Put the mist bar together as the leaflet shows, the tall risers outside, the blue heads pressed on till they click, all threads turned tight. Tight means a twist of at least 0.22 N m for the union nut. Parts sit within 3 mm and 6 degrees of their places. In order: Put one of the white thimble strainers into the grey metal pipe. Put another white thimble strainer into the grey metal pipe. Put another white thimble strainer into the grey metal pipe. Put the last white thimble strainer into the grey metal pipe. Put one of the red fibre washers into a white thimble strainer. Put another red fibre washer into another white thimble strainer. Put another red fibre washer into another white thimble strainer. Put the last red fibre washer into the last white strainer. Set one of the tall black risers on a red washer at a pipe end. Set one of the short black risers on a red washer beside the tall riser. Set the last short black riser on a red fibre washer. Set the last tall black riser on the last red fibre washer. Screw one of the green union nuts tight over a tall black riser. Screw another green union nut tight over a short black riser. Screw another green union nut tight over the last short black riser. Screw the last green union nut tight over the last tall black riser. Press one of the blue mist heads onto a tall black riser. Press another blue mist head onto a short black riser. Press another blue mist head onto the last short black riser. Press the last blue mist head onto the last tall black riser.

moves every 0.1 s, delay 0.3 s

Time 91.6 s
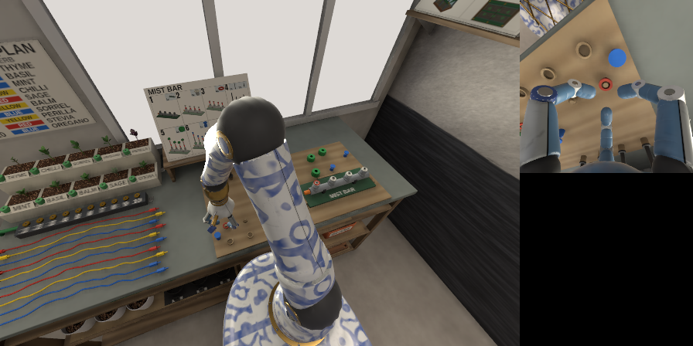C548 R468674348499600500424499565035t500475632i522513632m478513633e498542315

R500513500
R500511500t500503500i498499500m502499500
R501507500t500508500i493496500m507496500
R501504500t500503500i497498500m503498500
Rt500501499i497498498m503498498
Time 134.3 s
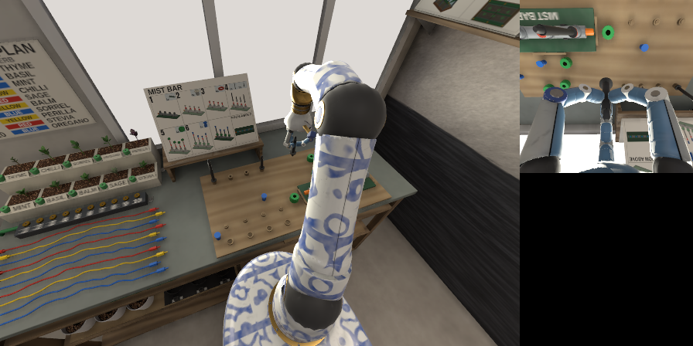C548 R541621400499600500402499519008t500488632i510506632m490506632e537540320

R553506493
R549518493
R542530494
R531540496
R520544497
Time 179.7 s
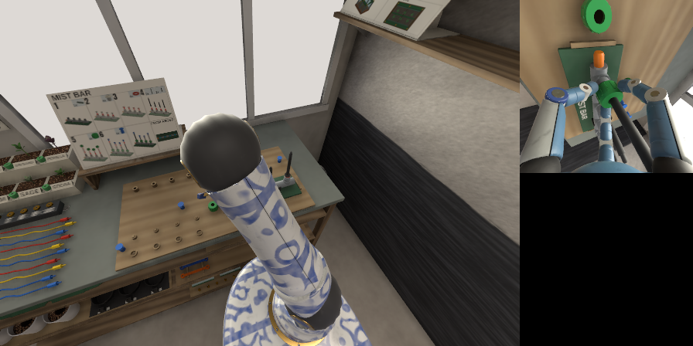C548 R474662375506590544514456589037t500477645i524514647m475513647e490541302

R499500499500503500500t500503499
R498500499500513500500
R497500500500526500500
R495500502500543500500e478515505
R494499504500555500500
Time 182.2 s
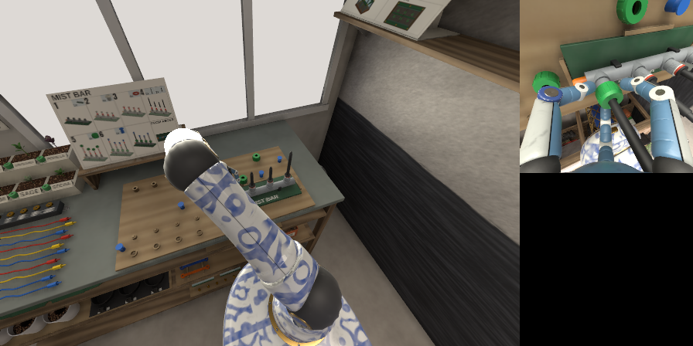C548 R472663377544590504590456507046t500471645i529515646m471515647e472561316

R504499493500438500500
R505500494501441500500t500502500i498499500m503499500
R504500496501452500500t500509500i493497500m508496500
R503500497500465500500t500512500i490495500m511494500
R502500499500481501500t500511500i490495500m502499500
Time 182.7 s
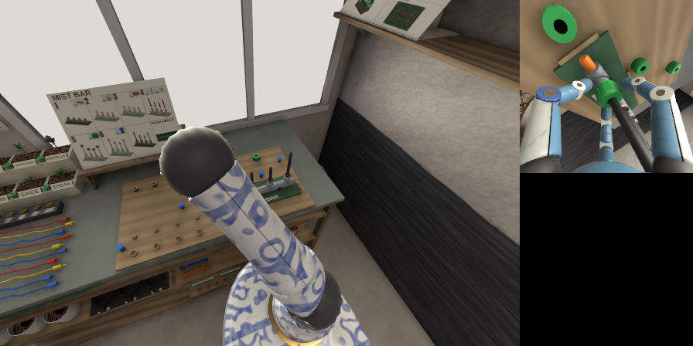C548 R473663376521590539543456579048t500468647i528516646m472516647e483544303

Rt500499499i498499499m504499498
Rt500501498i493495496m510496495
Rt500505496i488492493m517492493
Rt500508496i486491493m518492493
R499499499500505500500i485491493m518492493
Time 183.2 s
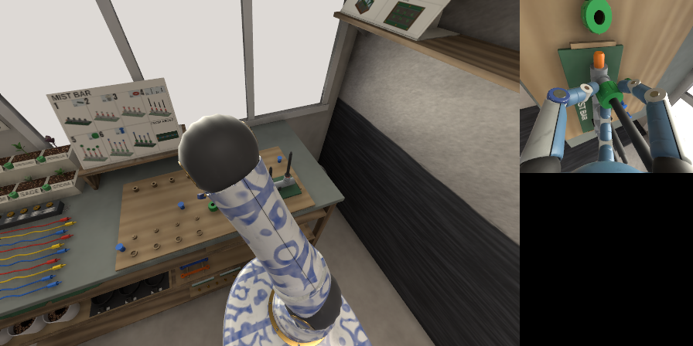C548 R474663375506590544514456588036t500477646i523514647m474513647e489541302

R498499500500516500500i485492493
R496499501499531500500
R494499503499546500500i484494493m517492492
R494500504500557500500
R494500505500562499500i484496493e471531519
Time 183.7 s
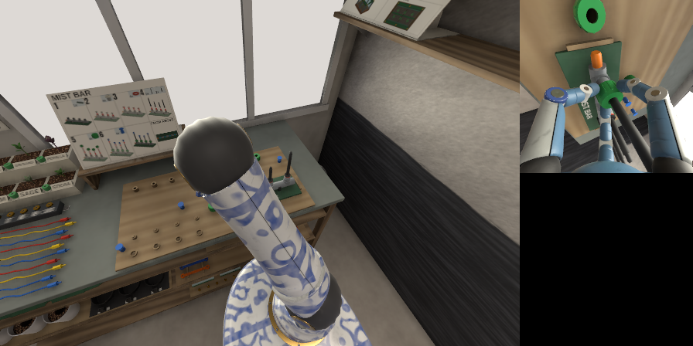C548 R473663376515590541534456583033t500480644i523512646m476512647e485543302

R495499506500563499500e476534527
R497499507500562500500
R498499507500561500500
R500500507500561500500i484496494
R502500507500562500500m517492492
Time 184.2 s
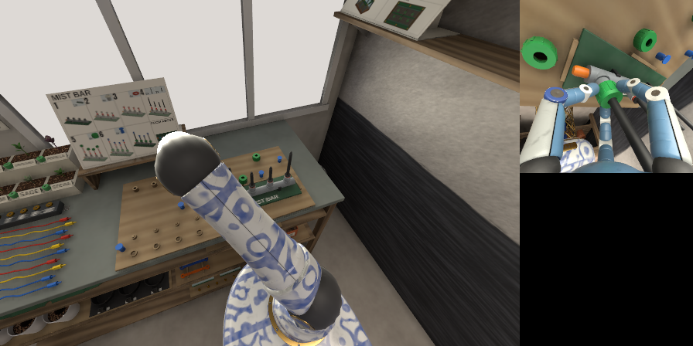C548 R472663377544590505589456511033t500480644i523512646m476512646e472559313

R503499506500563500500
R504499505500558500500t500503499i490497497m511495496
R504500503500546500500t500501500i498499500m502499500
R502499502500527500500t500499500i501500500m499500500
R499499500499500500500t500498500i501501500m499500500
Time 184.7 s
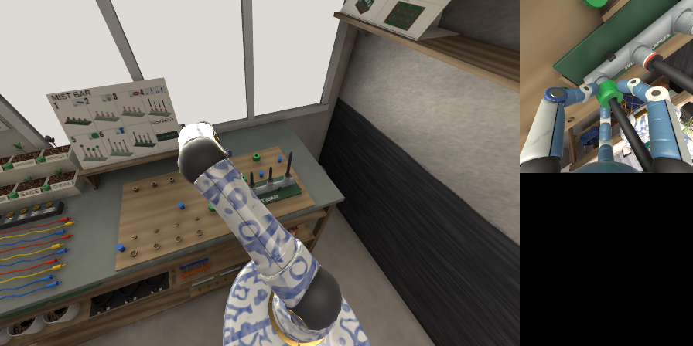C548 R473663379522590462545456422033t500480644i524512646m476512647e475572330

R497500498500475500500t500498499i501501499m498501499
R495500496500454500500t500497500i501501499m498501499
R495499495500443500500t500493501i503502500m497503500
R495499494500439500500t500492502i504504500
R497499493501438500500t500493502i502503500
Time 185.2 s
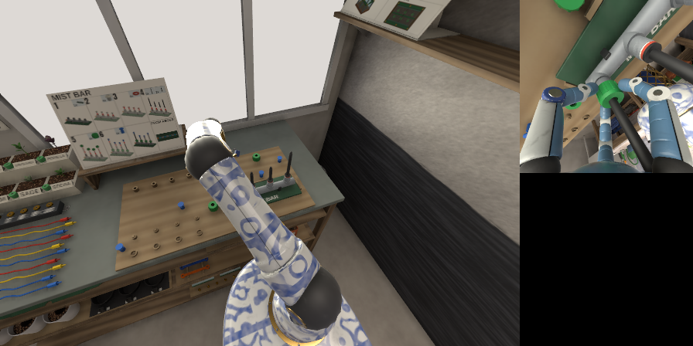C548 R473663379529590467560456433039t500477644i526514646m473513646e474571329

R499499492501438499500i500501500
R501499492501438499500t500498501m500501500
R502499492500438500500
R503499493500438500500t500499500
R505499494501438500500t500499500
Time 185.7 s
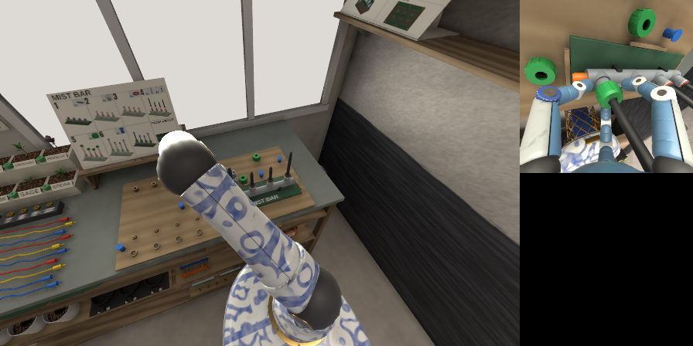C548 R472663377542590511587456522049t500468646i529517646m471516647e473557311

R505500494501443500500t500504500i497498501m504498500
R505500495500455500500t500510500i492496500m509495500
R503500498500470500500t500512500i490494500m511494500
R501500500500485500500t500505500i495497500m501499500
Rt500500499i495497498m506498497
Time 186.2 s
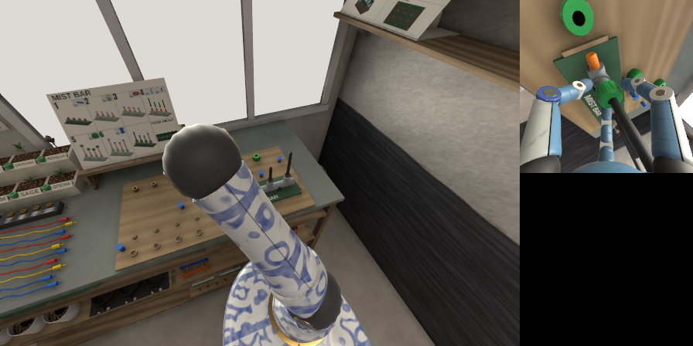C548 R473663375512590542526456586042t500472647i526515647m474515647e486543302

Rt500503497i490494494m512495494
Rt500508495i485491491m518491491
Ri485491492
R499499499500509500500t500505498
R497499500500521500500i485493494m517493493e490506501
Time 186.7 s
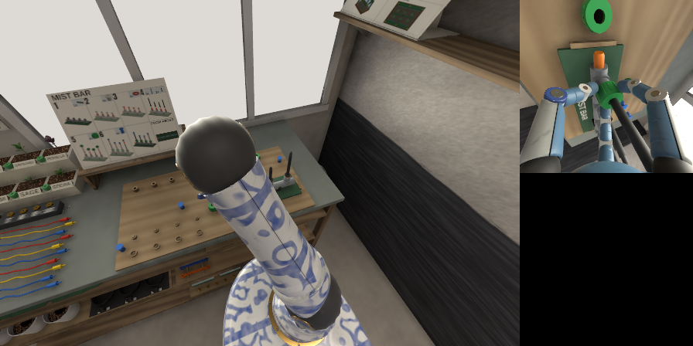C548 R474663375507590544514456589033t500480644i523512646m475512646e488541302

R495499501500537500500
R494499503500552500500i485494494
R494499504500560500500i484495494
R494499505500562500500
R496499506500562500500
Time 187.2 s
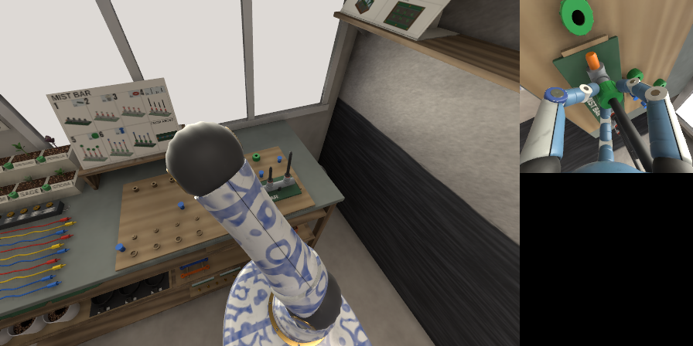C548 R473663376530590532562456565033t500480644i523511646m475512646e481546304

R497499507500562500500
R499499507500562500500i484495493
R500499507500562500500i484496493
R502499506500562500500
R504499506500561500500t500504498i485495494m515493494
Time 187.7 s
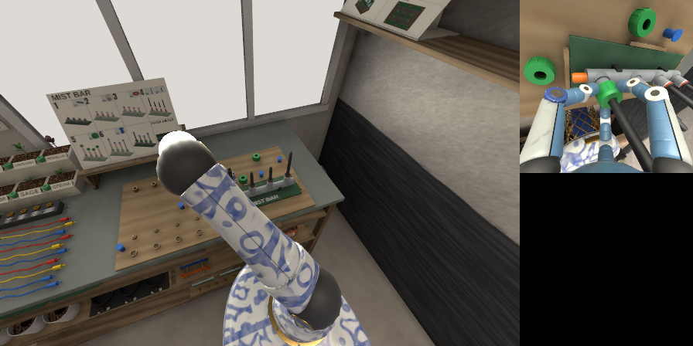C548 R472663378543590492588456483033t500480644i523511646m475512646e471564318

R504499504500553500500t500502499i493498498m507497498
R503499503500540500500t500499500i499500500m499500500
R501499501499516501500i501500500m499500500
R498499500499489501500t500498500i501501500m498500500
R496500497500465500500t500497500m498501499
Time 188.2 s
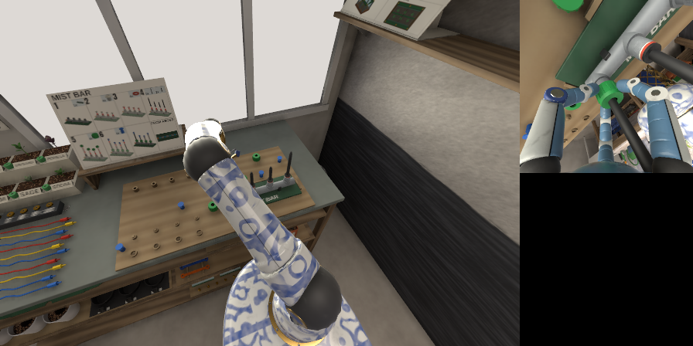C548 R473663379518590460536456418034t500479644i525512646m475513647e476573332

R495500496501449500500t500496500i502502499m497502499
R495499494501441500500t500493502i503503500m498502500
R496498493501438499500t500493502i503504500m499502501e493474466
R498499492500438499500t500494502i501502501e499469464
R499499493500438499500t500496501i500501500m500501500e505467464
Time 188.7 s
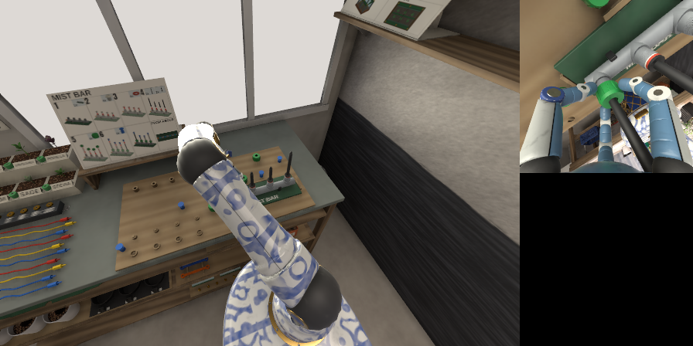C548 R472663378537590477577456454043t500474645i527514646m472514646e471569324

R501499492501438500500
R502500492501438500500
R504500493501438500500t500499500
R505500494500439500500t500501500i499500500m501500500
R505499495500447500500t500507500i495497500m506497500
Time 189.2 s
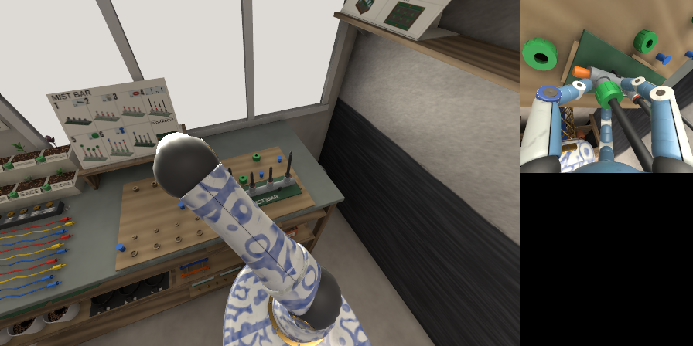C548 R472663376534590528570456556049t500468647i528516646m471516646e476552307

R505499496500460500500t500512500i490494500m510494500
R503500498500477500500t500512500i490494500m510494500
R501500500500491500500t500505500i501500500m499501500
Ri496498498m505499498
Rt500503498i490495496m511496496
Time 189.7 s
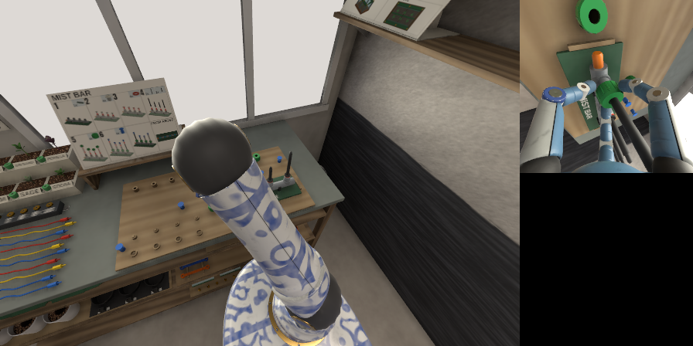C548 R474663375507590544515456589035t500479647i524514648m475512648e488541302

Rt500508496i485492494m517493494
Rm516493494
R499500500500504501500
R498500500500514500500i485493494m516494494
R496500502500528500500m517493493
R495500504500545500500t500508497i482493493m518492493
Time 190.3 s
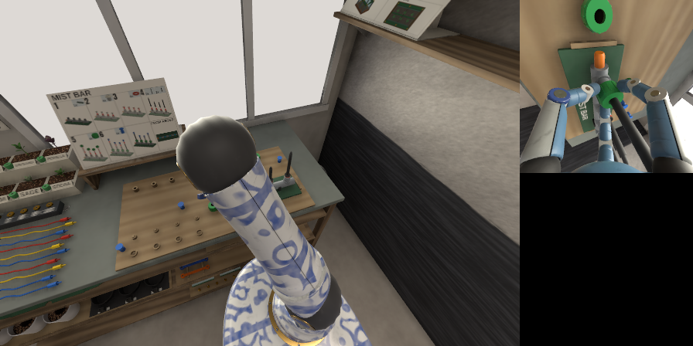C548 R474663375507590544515456588033t500481645i523512647m475512647e488541302

R494500505500556500500t500509496i481493492m520491491e471525512
R495500506500561500500e472530520
R496500507500562500500i481494492e476534526
R498500507500562500500e481536531
R499500508500561500500
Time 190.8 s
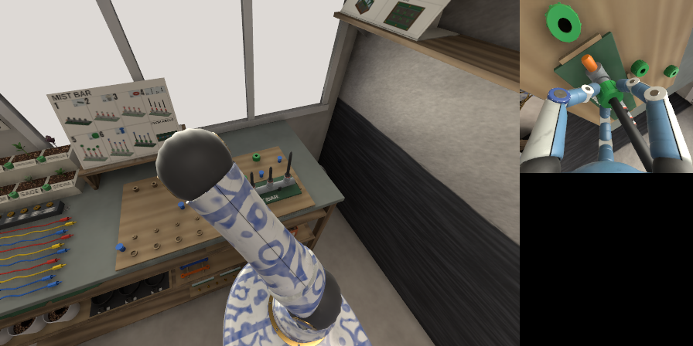C548 R472663376533590529569456558032t500481645i523511647m475511647e476551306

R501500507500562500500
R503500507500562500500i480494491
R504500506500562500500
R505500505500558500500t500505498i486496495m513495495
R505500503499546500500t500501499i496499499m503499499
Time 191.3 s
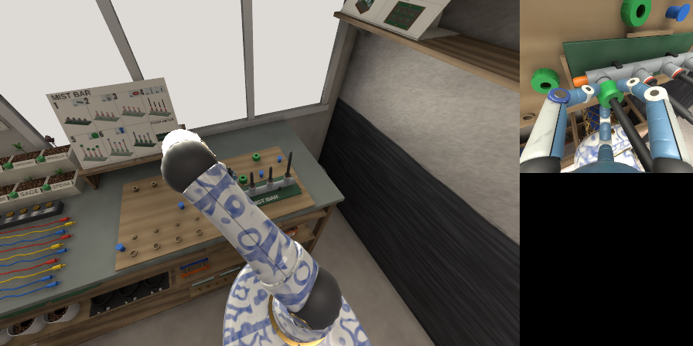C548 R472663378540590483582456464031t500482645i524511647m476511647e471568323

R503500501499528500500t500499500i501500500m499500500
R500500500500502500500t500499500i501501500m499501500
R498500498500477500500t500498500i501502500m498501500
R496500496500456500500t500497500i501502500m498501500
R495500495500444500500t500490501i505504500m495504500
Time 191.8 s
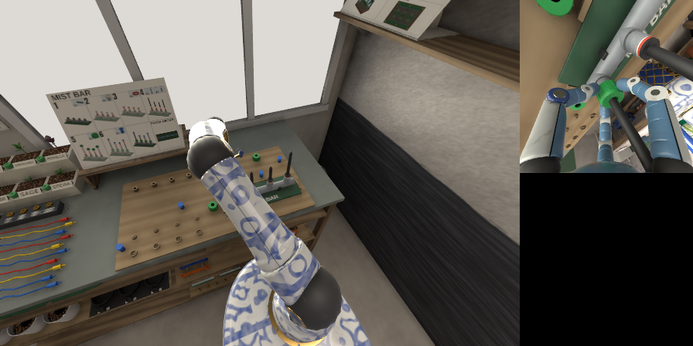C548 R473663379517589458533455417035t500480645i526511647m475512647e476573332

R495499493501439500500t500488501i504504500m496504500
R497499493501438500500t500491501i502503500m499503500
R499499493501437500500i499501500
R500499493500437499500
R502499492500438499500
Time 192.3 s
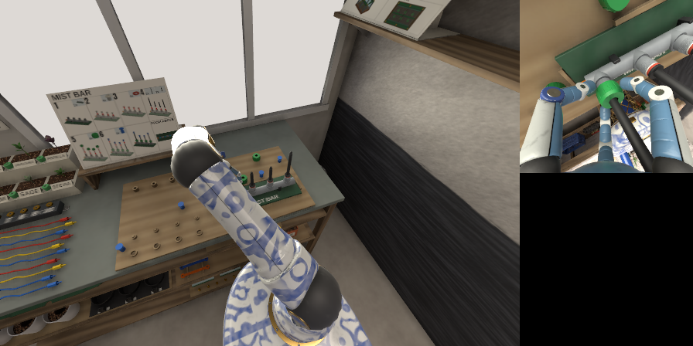C548 R472663378541590486585456471050t500469646i530516647m470516647e470565318

R503499493501438500500
R505499493501438500500
R505499494500442500500t500504500i496498500m504498500
R504500496500453500500t500509500i491495500m509495500
R504500498500468501500t500512500i489494500m511494500
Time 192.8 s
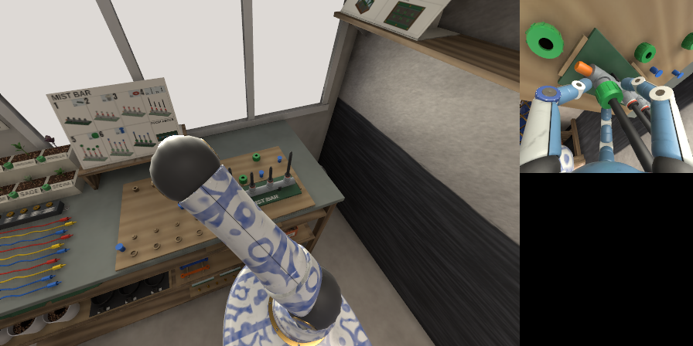C548 R472663376530590532563456564050t500467647i529516647m471516647e479547303

R502500499500484501500t500504500i497499499m503498499
R500500500500495500500t500500499i495497497m506498497
Rt500502497i489493494m512495494
Rt500508495i483490491m518492491
Ri484491492m518492492
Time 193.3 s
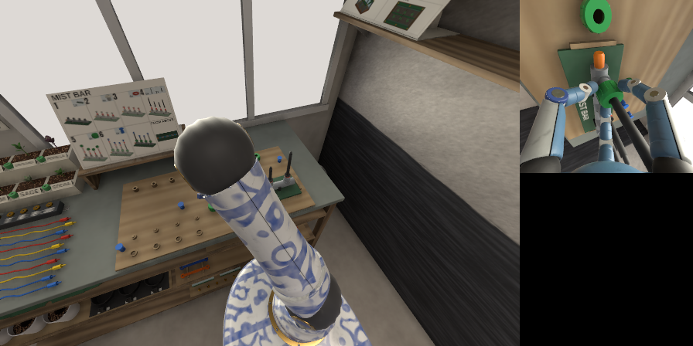C548 R473663375506590544514456589037t500477647i524514648m474513648e488541302

R499500499500507500500t500511495i477487487m524488487
R497499499500519500500t500512494i474486485m527487485
R496499501500534500500t500511495m527487486e482511502
R494499502500549500500i474488486
R494499504500559500500
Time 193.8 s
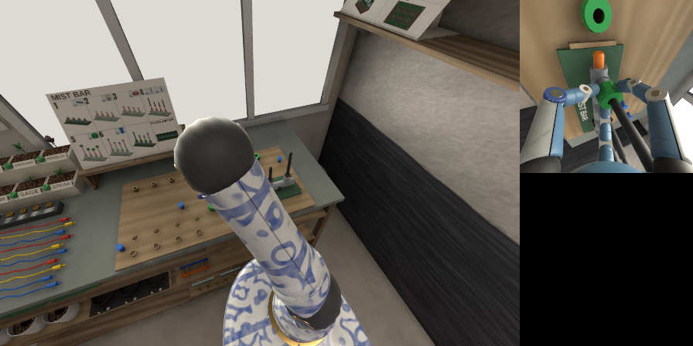C548 R474663375509590543520456587032t500481643i523512646m476512646e485543301

R494499505500562500500i473489486
R495499506500562500500m526488486
R496499507501562500500
R498499507501562500500
R500499507500562500500
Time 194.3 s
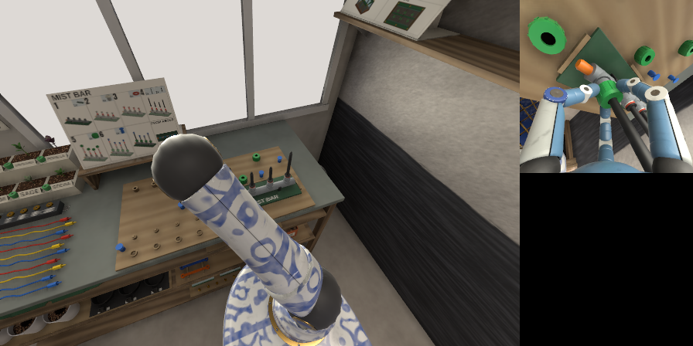C548 R472663376540590517582456536032t500480643i523511646m476511646e472556310

R501499507500562500500
R503499506500562500500i472490486
R503499505500556500500t500506498i485495494m514493494
R503499503500544500500t500499500i499500500m500499500
R501499502i501500500m499500500
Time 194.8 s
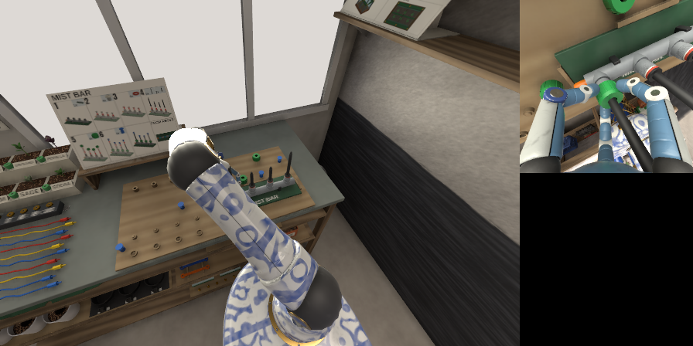C548 R472664378534590472569456443032t500481643i524511646m477512646e472572327

R499499500499497500500t500498500i501500500m499500500
R497500498499474500500t500498500i501501500m499501500
R495500497500458500500t500497500i501501499m498502499
R495499496501449500500t500497500i502502499m497502499
R496499494500447500500
